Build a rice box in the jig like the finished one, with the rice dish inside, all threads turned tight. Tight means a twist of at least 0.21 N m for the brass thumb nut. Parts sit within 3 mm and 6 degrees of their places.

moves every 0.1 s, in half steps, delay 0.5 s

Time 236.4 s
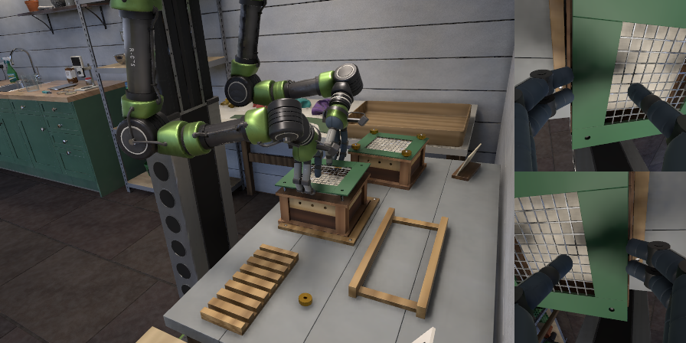C524 R525607467512597521450525417051t500464646i512532646m488532646e426563464 L545607499485596478451474417052t500536646i512467646m488467647e482562561

Li500508499
Lm500510498
R501500505501502498500i500491498 L498502496497502501500i500507499
R500504507i500492498m500491499 L497506498m500509499
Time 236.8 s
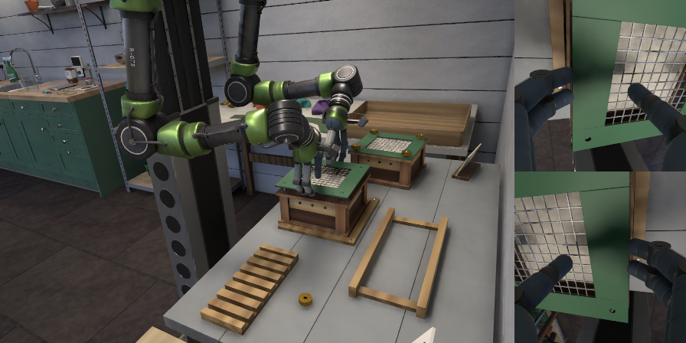C524 R525608467512597521450525417052t500464646i512533647m488533646e426563464 L544607499485596478451473417052t500536646i512467646m488467646e482562561

R500506507 L497508498i500507499
R500508507m500492499 L497510498i500506499
R501508505 L497510498m500509499
R501510505i500492499 L497510498m500509499
R502510504 L497510498i500506499m500508499
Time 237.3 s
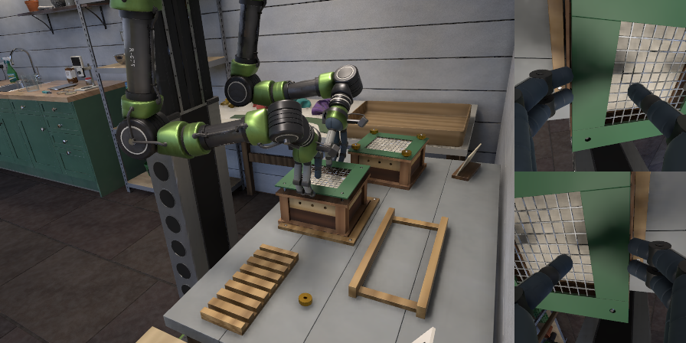C524 R525608467513597521449525417053t500464646i512534647m488534647e425563464 L544608499485596477451473417052t500536646i512467646m488467646e482562561

R502510504i500493499 L495510497
R502508504 L495512497
R500508504m500492498 L495510497
R500506504m500493498 L497508498i500506500
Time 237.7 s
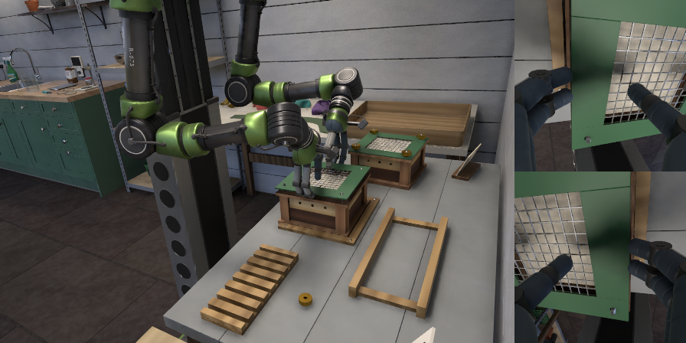C524 R525609467513597521449525418053t500464646i512534646m488534647e425563464 L544609499485596477451473417053t500536646i512466646m488466647e482562561

Ri500493499
Rm500493499
Ri500494499
Li500505499m500508499
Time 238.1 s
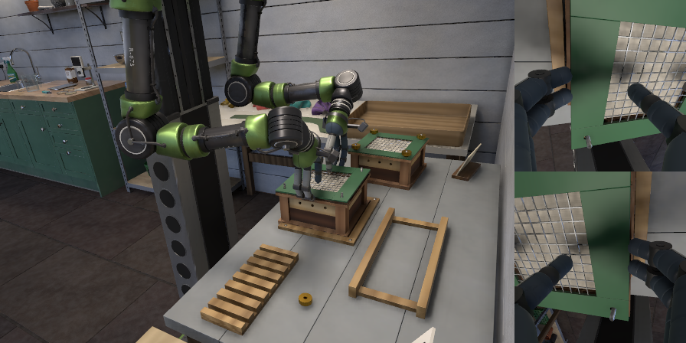C524 R525611467513597521449525418053t500464646i512534646m488534647e425563464 L544611499485596477451473417053t500536646i512466646m488465647e482562561

Rm500494500
R499500502t500505500i500497500m500498500 L497500501m500507499
R496500495i500499500m500500501 L501500505
R490498485t500505500i500500501 L507500516
R484496476t500504499i500496500m500496500 L513496524
R482488473t500515495i500486497m500485497 L515486530i500499501m500502500
R485468479t500526490i500477494m500477494 L512466523i500496501m500495501
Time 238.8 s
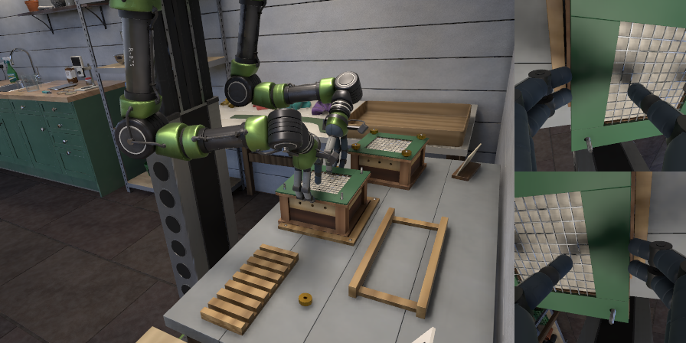C524 R525612468513597521449525418053t500464646i512534646m488534646e425563464 L544612499485596477451473417053t500536646i512466647m488466647e482562561

R490450485500502500500t500497501i500499500m500499500 L508446514m500494501
R493438484497504501500 L512430512501494498500i500497500m500494501
R490444473496508502500 L523426521504486498500m500497500
R488462453496514502500 L541436536507474497500
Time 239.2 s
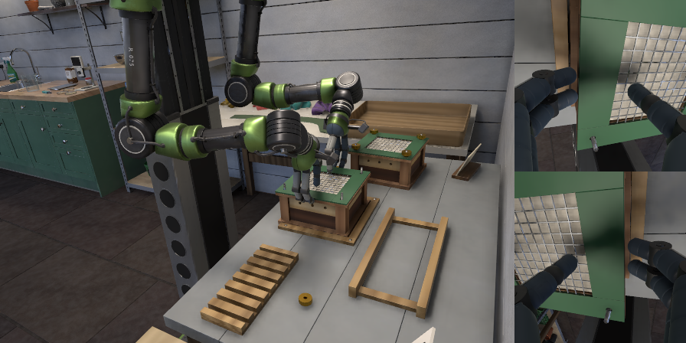C524 R523612465513597522449526418045t500470645i512533647m488533647e425563465 L546612502485596477451472418048t500536646i512470646m488472646e482562559

R483486431495522504500 L558454554509462496500
R477512407494530506500 L580470572514450497500
R472530387491534506500 L594480585516440496500
R468540375490538508500 L606484592519434495500
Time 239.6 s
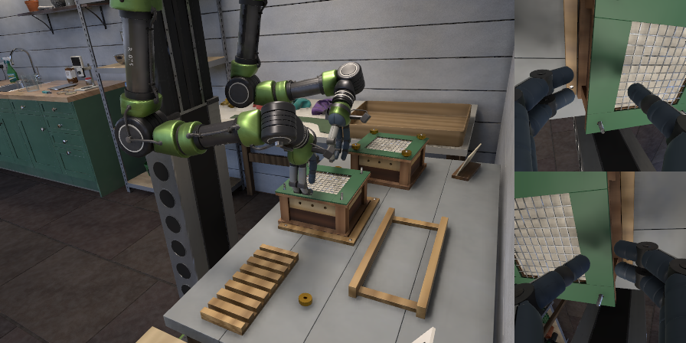C524 R521604462514597521448525418035t500474644i512526646m488526646e425563466 L548603505486596477452473417053t500536646i512466647m488466647e483563558

R467542368489540510500 L608488596520432498500
R466544367489540510500 L610488597520430498500
R467544365489540510500 L611488595521430501500
R467544365491540511500 L606486592520434502500
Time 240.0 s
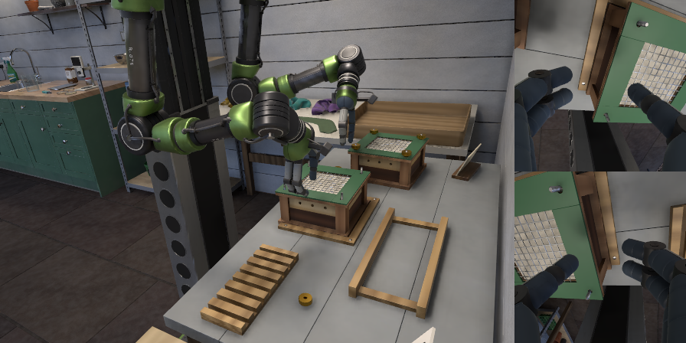C524 R519601452514597518439523424042t500470645i512529646m488529646e426563469 L557596512491597479468477408053t500536646i512465647m488466647e484563555

R467544365491542511500 L598488585517440503500
R467544365493542512500 L580490569514450504500
R467544365493542512500 L558492551511462502500
R468542371493538512500 L532494529
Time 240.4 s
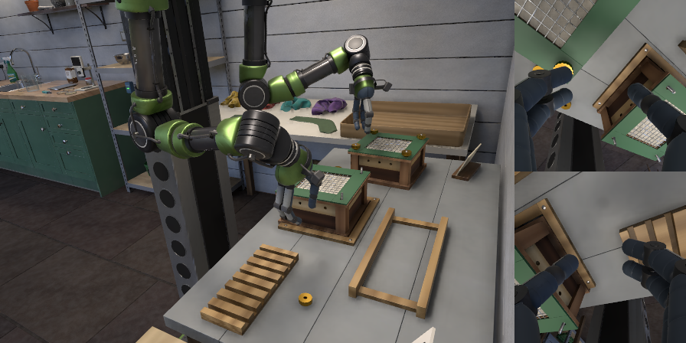C524 R513609427512599509421515441042t500470645i512529646m488529646e433564472 L578593530500599489511489401053t500536646i512465647m488465647e495565551

R471538382494536510500
R475530403495528509500
R481522430496522507500
R489510461
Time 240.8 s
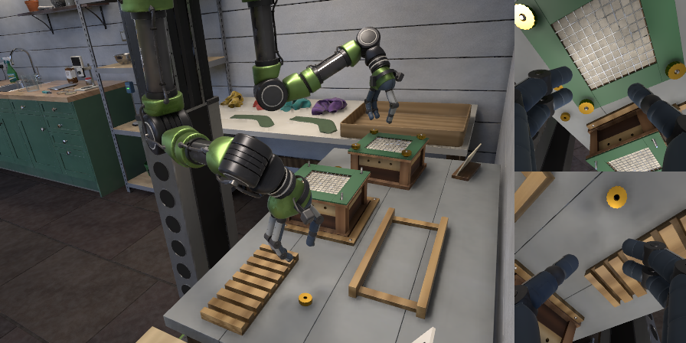C524 R507617404507600504408508462042t500470645i512529646m488529646e441565466 L594591544499600498544498410053t500536646i512465647m488465647e507566551

R496504484499506502500
R498500496
hold
hold
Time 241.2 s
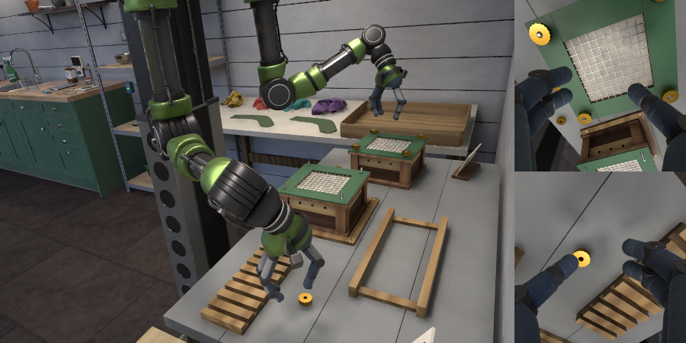C524 R503623385502600500402502480042t500470645i512529646m488529646e446566458 L597591546499600500549500413053t500536646i512465647m488465647e508566552

hold
hold
B496498507
B487494522
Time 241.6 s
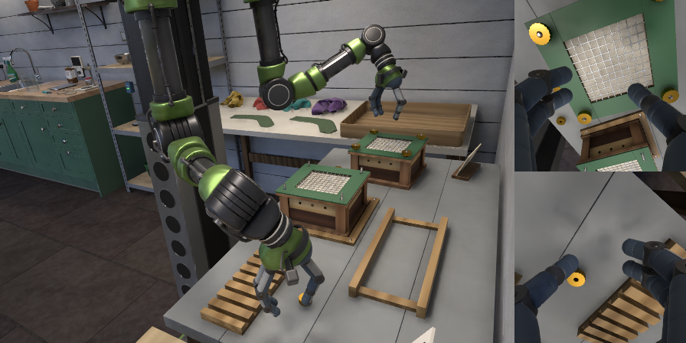C524 R502624381500600500401500484042t500470645i512529646m488529646e447566457 L597591546500600500549500413053t500536646i512465647m488465647e508566552

R496498502 B476489540
B468485554
B464483560
B465483559
B471486549
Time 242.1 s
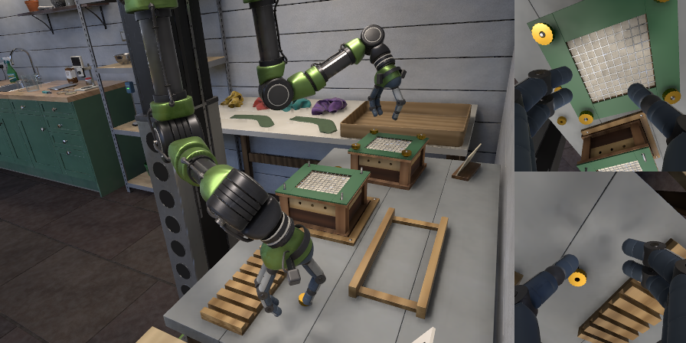C524 R504624382500600500402500482042t500470645i512529646m488529646e446566457 L595591550499600500551500414053t500536646i512465647m488465647e505566553

B481490534
B493496515
hold
hold
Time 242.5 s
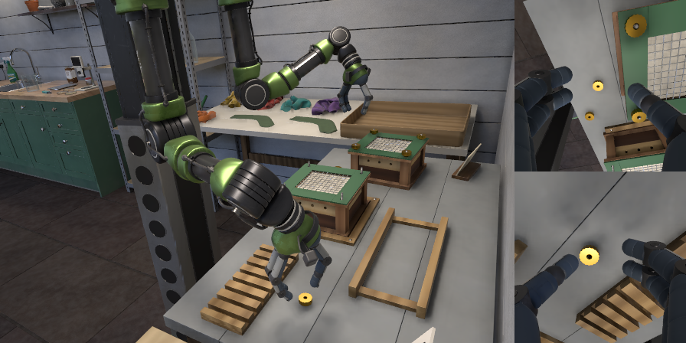C524 R508623394501600499406500466042t500470645i512529646m488529646e440566457 L569591574500600499565500424053t500536646i512465647m488465647e482566562

hold
hold
hold
hold
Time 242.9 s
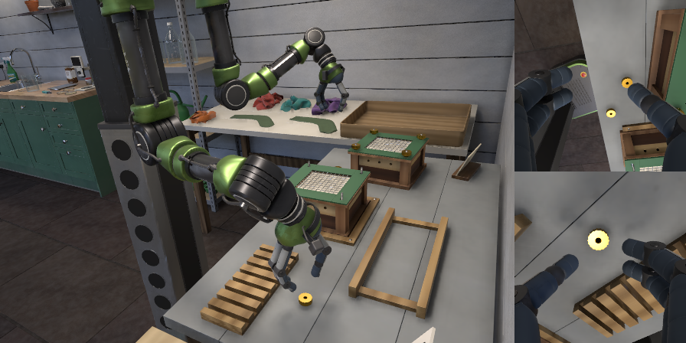C524 R510624397501600500408500460042t500470645i512529646m488529646e439566456 L560590581500600500570500428053t500536646i512465647m488465647e474566564

hold
hold
hold
hold
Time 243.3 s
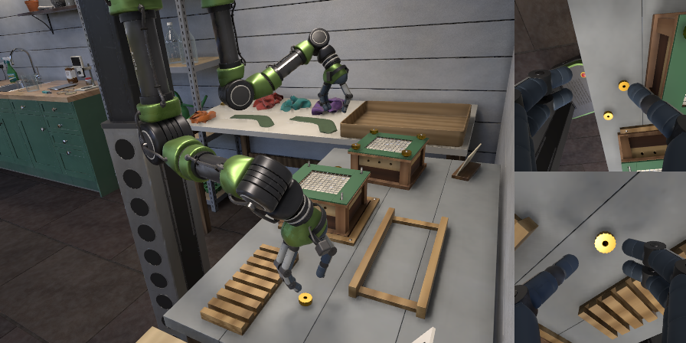C524 R511624397500600500408500460042t500470645i512529646m488529646e439566456 L562591581499600500570500428053t500536646i512465647m488465647e474566564

hold
hold
R496514502
R496532502
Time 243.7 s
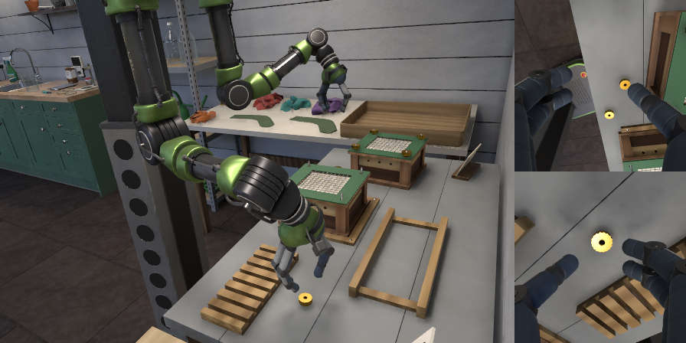C524 R511624397500600500408500460042t500470645i512529646m488529646e439566456 L561591581500600500570500428053t500536646i512465647m488465647e474566564

R495550504
R495556504
R496552502
R497542501500500500500
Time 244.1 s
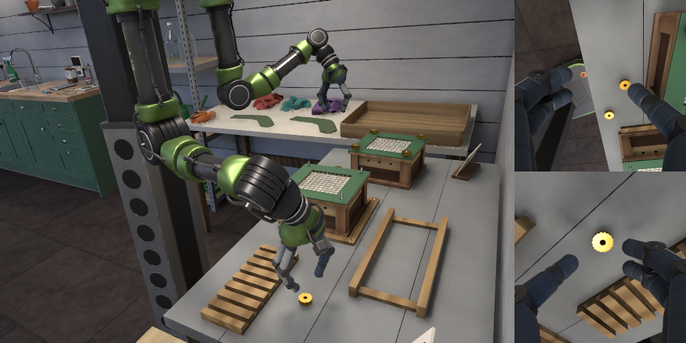C524 R511624397500600500408500460042t500470645i512529646m488529646e439566456 L561591581500600500570500428053t500536646i512465647m488465647e474566564

R497526501
hold
hold
hold
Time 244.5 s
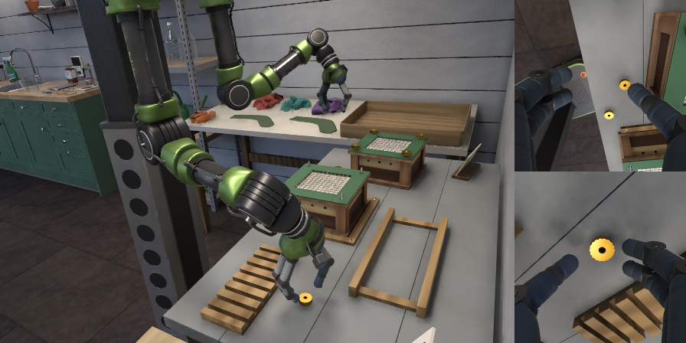C524 R510633398500600500408500460042t500470645i512529646m488529646e439566456 L561591581500600500570500428053t500536646i512465647m488465647e474566564

hold
Rt500508500i500493500m500493500
Rt500512500i500489500m500489500
Rt500511500i500489500m500489500
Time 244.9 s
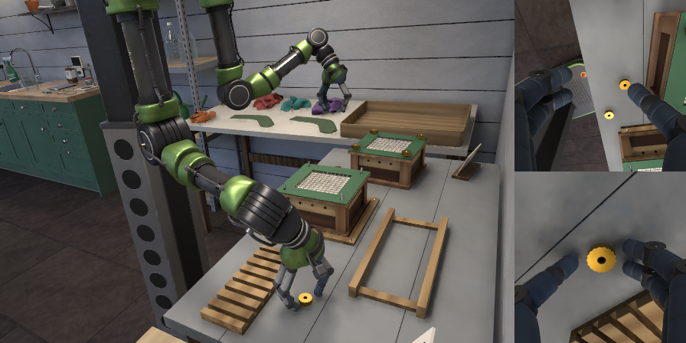C524 R510637398500600500408500460042t500470645i512529646m488529646e439566456 L561591581500600500570500428053t500536646i512465647m488465647e474566564

Rt500504499i500497500m500497500
Rt500513495i500490497m500490497
Rt500521490i500484494m500485494
R499486502t500514495i500488496m500490497
R499462502t500513495i500486495m500489496
R498434511t500515494i500484494m500486495
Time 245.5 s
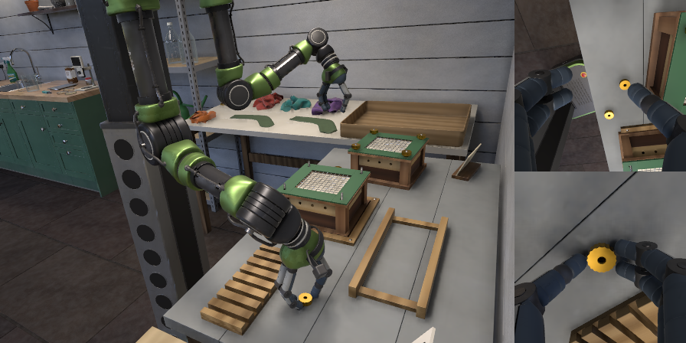C524 R510637398500600500408500460024t500480645i512520646m488520646e439566456 L561591581500600500570500428053t500536646i512465647m488465647e474566564

R495410527500498500500t500517492i500482493m500485494
R493402554500494500500t500518492m500485494
R490410585499490502500t500521490i500480492m500483493
R488424612499488502500t500523489i500478491m500480492
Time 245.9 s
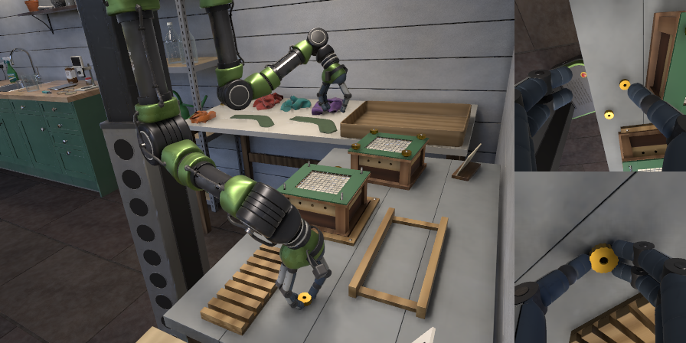C524 R510636398500600500408500460018t500484644i512520646m488518646e439566456 L561591581500600500570500428053t500536646i512465647m488465647e474566564

R489438631501486503500t500526487i500475490m500478491
R487446642501486503500
R487452646502486501500t500525487m500479491
R487454646500486500500t500525488i500476490
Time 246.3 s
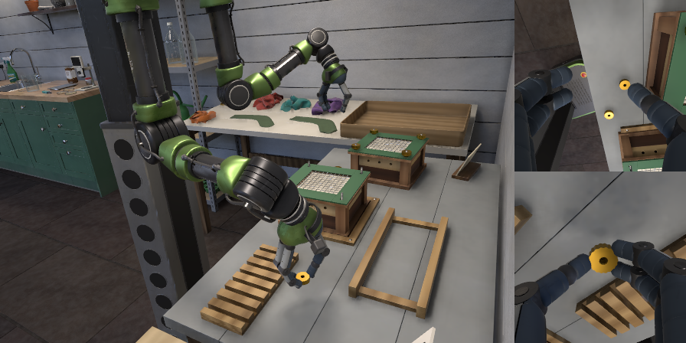C524 R510621403500600500409500458017t500484643i512519646m488517645e434565461 L561591581500600500570500428053t500536646i512465647m488465647e474566564

R487454646502486501500t500524488i500477490m500480492
R487452646502486501500
R486452648502486501500t500523489m500481492
R486454643500486500500
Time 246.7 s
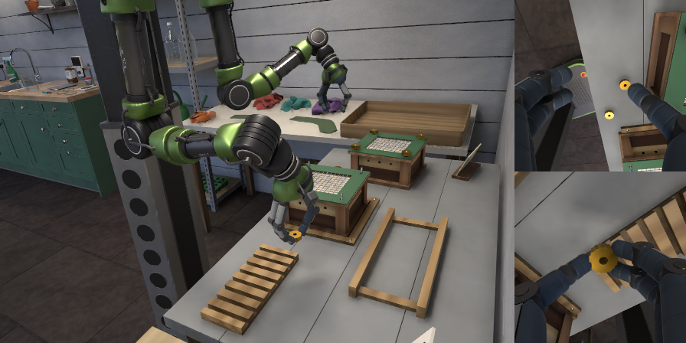C524 R508611426499600499413498451017t500484643i512519646m488516645e422564468 L561591581500600500570500428053t500536646i512465647m488465647e474566564

R486458636500486500500i500478490
R489474619502488501500
R491496595502490501500t500522490
R495522567502492501500
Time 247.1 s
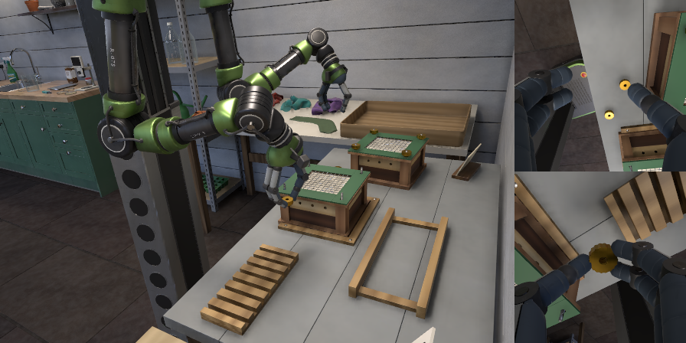C524 R506603451498600498417497444017t500484643i512519646m488517645e410561464 L561591581500600500570500428053t500536646i512465647m488465647e474566564

R496542542
R497542521t500517493i500482493m500486494
R498528508t500514495i500484494m500488495
R496512502
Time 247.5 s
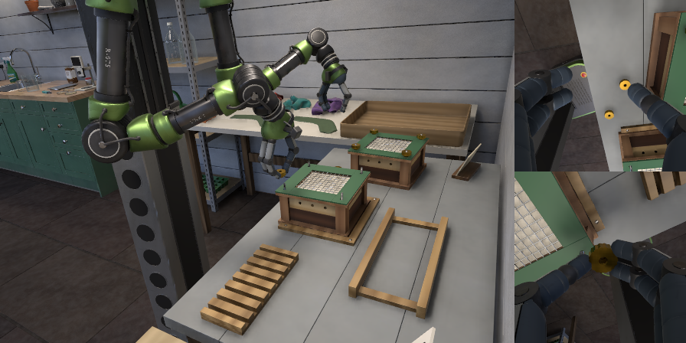C524 R505597471498600497421496438017t500484643i512519646m488517645e408561455 L561591581500600500570500428053t500536646i512465647m488465647e474566564

Rt500515494i500485494
hold
hold
hold
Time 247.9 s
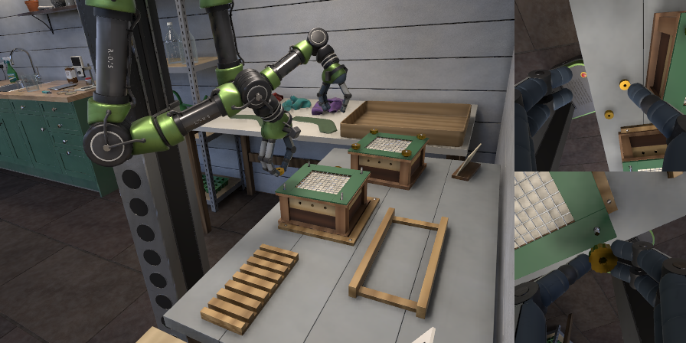C524 R504603480497600497424496436017t500483644i512518646m488517645e409561451 L561591581500600500570500428053t500536646i512465647m488465647e474566564

R502502497
R504504493498500499500
R507506492
R507506492
R507506492498500499500
R505506491497500498500
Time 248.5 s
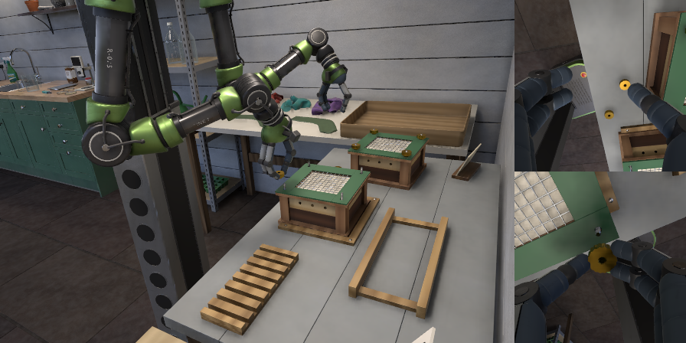C524 R504604480497600498424496436018t500483644i512518646m488516645e409561451 L561591581500600500570500428053t500536646i512465647m488465647e474566564

R505506491
R505506491
R504508493498500499500
R502510497
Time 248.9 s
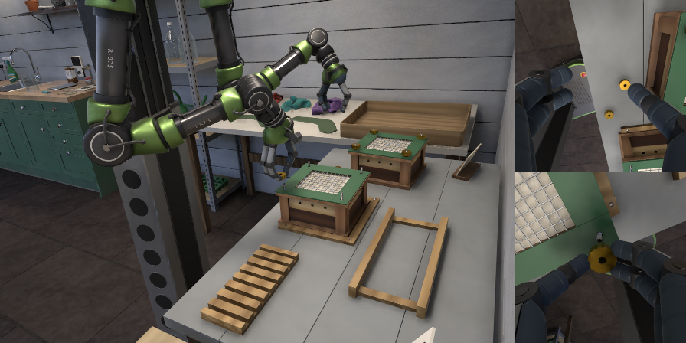C524 R506605479498600497424496436018t500483644i512518646m488516645e410561451 L561591581500600500570500428053t500536646i512465647m488465647e474566564

R500512500
R497512501
R497512501
R498512499
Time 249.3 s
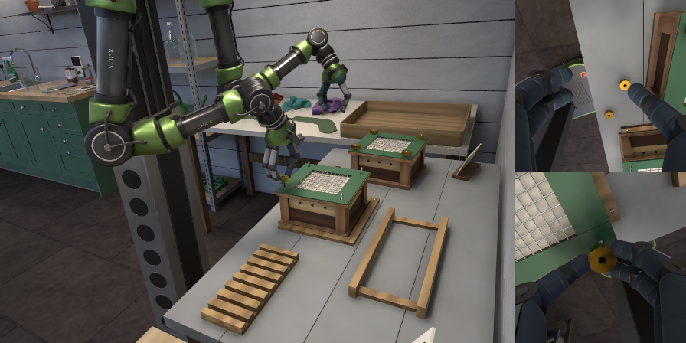C524 R507606477498600496424496436018t500483644i512518646m488516645e410561452 L561591581500600500570500428053t500536646i512465647m488465647e474566564

R498512499t500514495m500489496
R498512499
hold
R497504501
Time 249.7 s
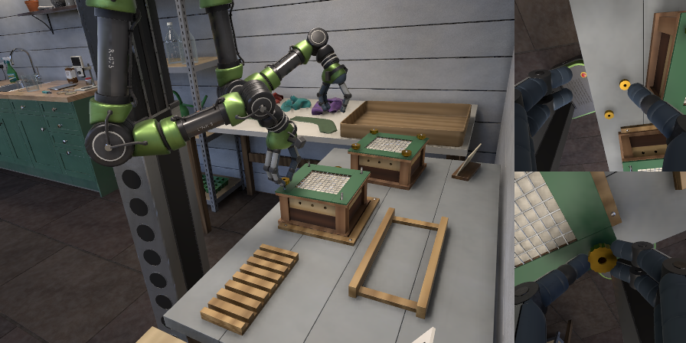C524 R507608477498600495424496436018t500483644i512518646m488516645e411561452 L561591581500600500570500428053t500536646i512465647m488465647e474566564

R498498499t500518493i500483493m500486495
hold
hold
hold
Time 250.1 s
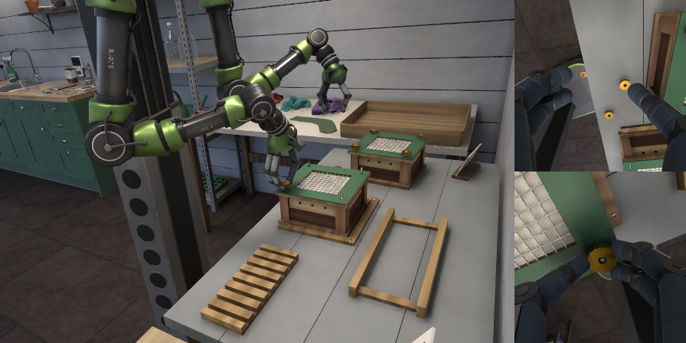C524 R507610477498600495424496436018t500482644i512518646m488516645e410561452 L561591581500600500570500428053t500536646i512465647m488465647e474566564

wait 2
R497500501t500511496i500489496m500492497
Rt500502500i500498500m500498500
Rt500499500i500501500m500501500
Rt500497500i500502500m500502500
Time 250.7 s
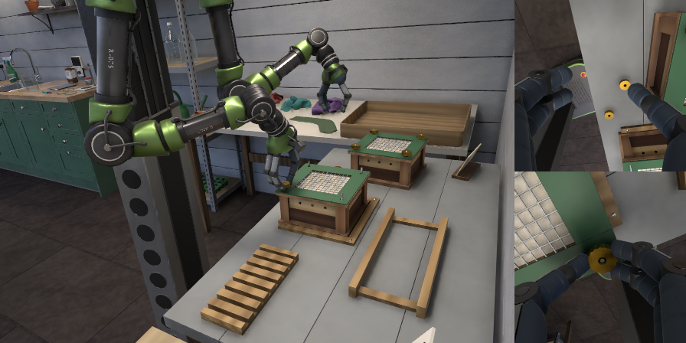C524 R507610477499600495424496436019t500482645i512519646m488517646e410561452 L561591581500600500570500428053t500536646i512465647m488465647e474566564

Rt500497500i500503500m500503500
Rt500494500i500506500m500507500
Rt500491500i500509500m500510500
R498498499i500507500
Ri500504500
Rt500498501m500502501
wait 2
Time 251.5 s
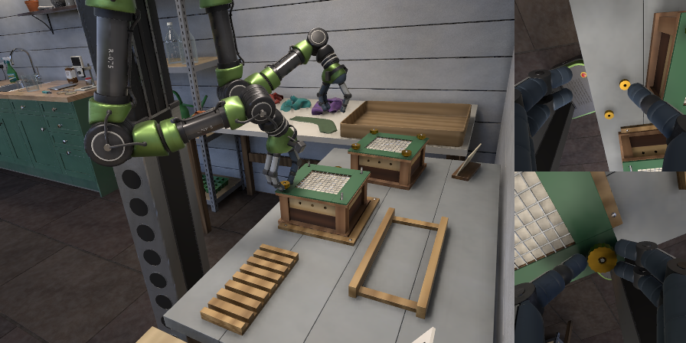C524 R507610477498600495424496436029t500477645i512524646m488522646e410561452 L561591581500600500570500428053t500536646i512465647m488465647e474566564

R497490501
R497468501
R499446497
R501430487500502500500
R503432472500506500500
R507450450500512500500
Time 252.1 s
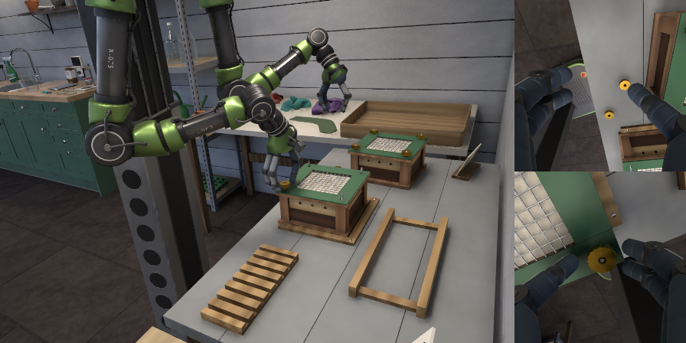C524 R507610477498600495424496436041t500470646i512529646m488529647e410561452 L561591581500600500570500428053t500536646i512465647m488465647e474566564

R511476425500516500500
R516502395502522501500
R518522373502526501500
R519532360500528500500
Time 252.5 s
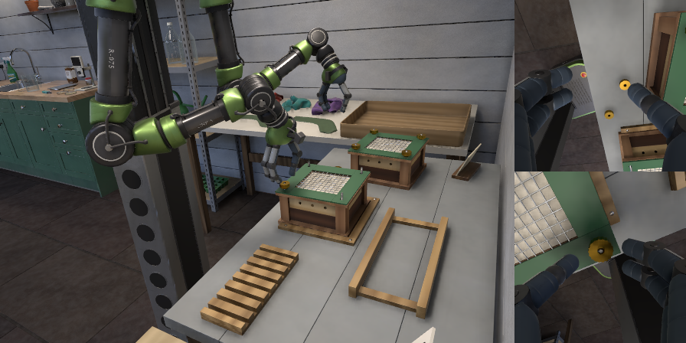C524 R507601476499600495423496436041t500470646i512529646m488529647e411562453 L561591581500600500570500428053t500536646i512465647m488465647e474566564

R522534355499530497500
R523534353499530497500
R522534352500532500500
R522534352500532500500
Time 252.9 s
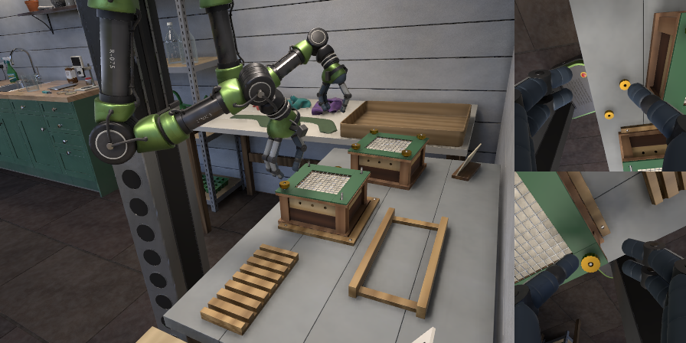C524 R510598463498600496417496444041t500470646i512529646m488529647e413562460 L561591581500600500570500428053t500536646i512465647m488465647e474566564

R522536352498532499500
R522536352498530499500
R522534352498530499500
R522534352499530497500
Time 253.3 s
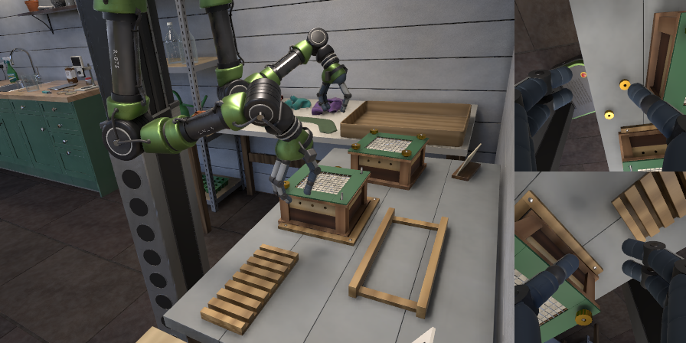C524 R514603438498600498409497459041t500470646i512529646m488529647e422564465 L561591581500600500570500428053t500536646i512465647m488465647e474566564

R522534352499530497500
R522534352498532499500
R523534353498532499500
R523534353498532499500
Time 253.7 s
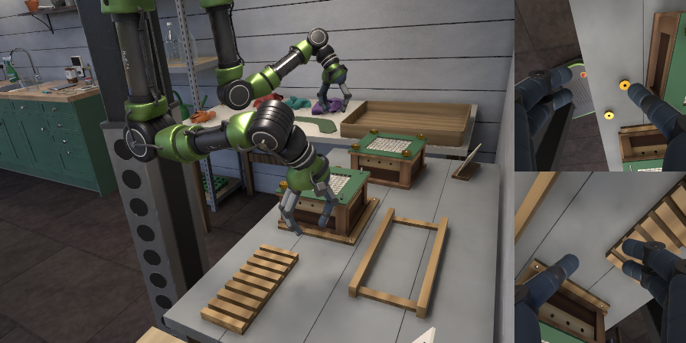C524 R517609416497600499403497475041t500470646i512529646m488529647e431565462 L561591581500600500570500428053t500536646i512465647m488465647e474566564

R524534356499530497500
R522532359499528497500
R521528372498526499500
R516522395498522499500
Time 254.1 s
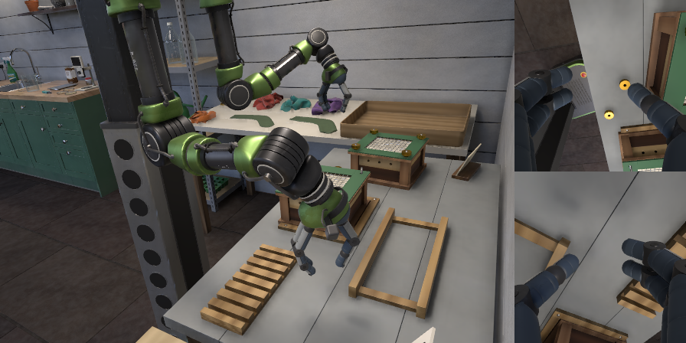C524 R521616388498600500400498495041t500470646i512529646m488529647e446565448 L561591581500600500570500428053t500536646i512465647m488465647e474566564

R511516427498516499500
R507508462
hold
hold
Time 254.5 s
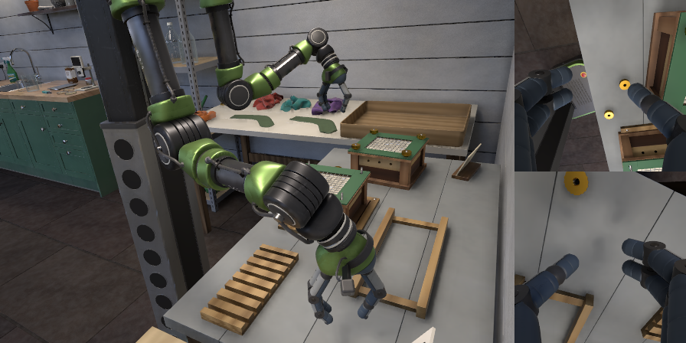C524 R525622363499600501401499512041t500470646i512529646m488529647e457560432 L561591581500600500570500428053t500536646i512465647m488465647e474566564

R499498502
hold
hold
R501510503
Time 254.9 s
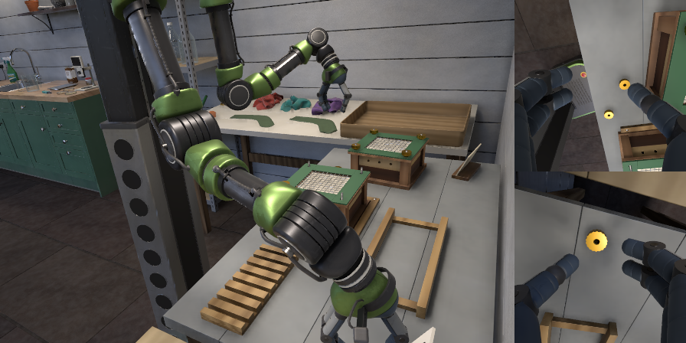C524 R527625351499600501402499521041t500470646i512529646m488529647e461557425 L561591581500600500570500428053t500536646i512465647m488465647e474566564

R504526505498502499500
R506542506
R506552506
R502552504
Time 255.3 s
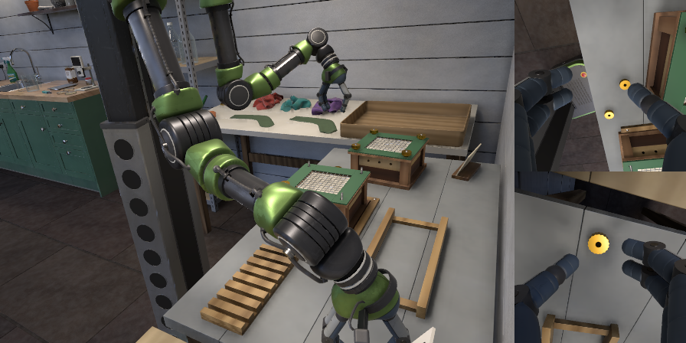C524 R527625351500600500402500521041t500470646i512529646m488529647e461557425 L561591581500600500570500428053t500536646i512465647m488465647e474566564

R501544503
R499528502
hold
hold
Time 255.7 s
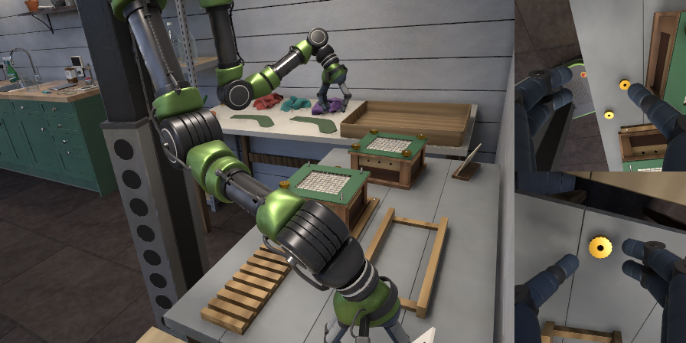C524 R528631352500600500402500522041t500470646i512529646m488529647e461556424 L561591581500600500570500428053t500536646i512465647m488465647e474566564

hold
hold
hold
Rt500507500i500494500m500493500
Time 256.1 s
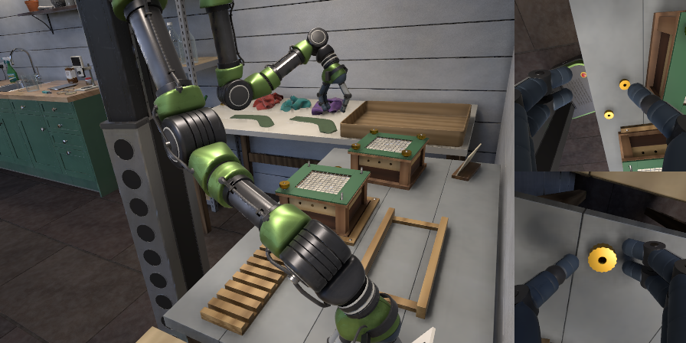C524 R528637352500600500402500522041t500470646i512529646m488529647e462556423 L561591581500600500570500428053t500536646i512465647m488465647e474566564

Rt500512500i500489500m500488500
Ri500489500
Rt500507498i500495499m500495499
Rt500502500i500499500m500498500
Rt500505498i500497499m500496498
Rt500512496i500491498m500490497
